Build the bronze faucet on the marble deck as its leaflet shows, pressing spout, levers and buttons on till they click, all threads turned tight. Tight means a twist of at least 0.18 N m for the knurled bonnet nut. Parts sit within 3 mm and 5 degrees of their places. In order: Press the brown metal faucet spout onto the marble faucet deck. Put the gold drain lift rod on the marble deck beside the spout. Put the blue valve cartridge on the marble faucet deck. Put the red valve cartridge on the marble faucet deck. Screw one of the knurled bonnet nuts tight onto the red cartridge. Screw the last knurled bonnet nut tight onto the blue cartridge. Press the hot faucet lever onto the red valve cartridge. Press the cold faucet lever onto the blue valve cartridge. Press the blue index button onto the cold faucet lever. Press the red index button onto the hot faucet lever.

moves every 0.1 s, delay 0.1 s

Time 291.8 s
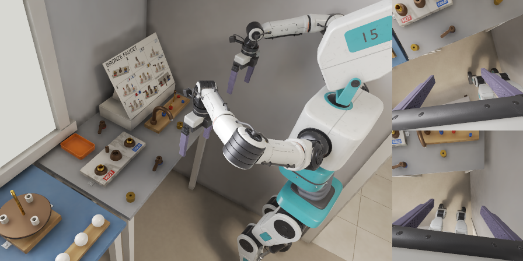C544 R576687523500600500566500575128e649603522 L529707443500600500566500575128e550628371

hold
B500500503
B500500509
B500500518
B500500528
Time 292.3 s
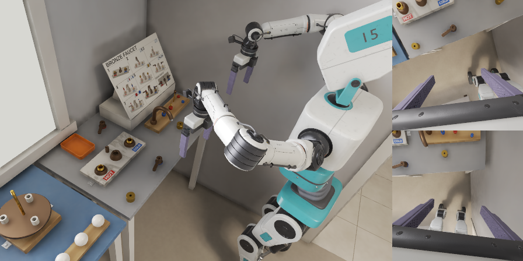C544 R574687520500600500564500577128e647603522 L529707439500600500564500577128e552628368

R499500499 L500500499 B500500537
B500500545
L500500499 B500500553
L500500499 B500500560
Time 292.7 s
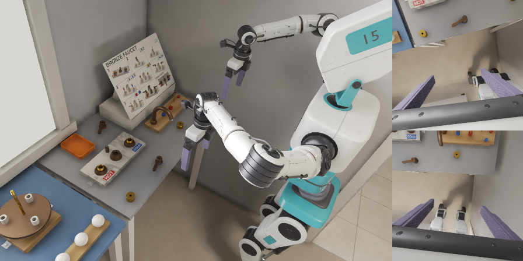C544 R565687510500600500555500584128e640603520 L530707424500600500555500584128e559628358

R500500499 B500500566
B500500571
B500500575
L500500499 B500500578
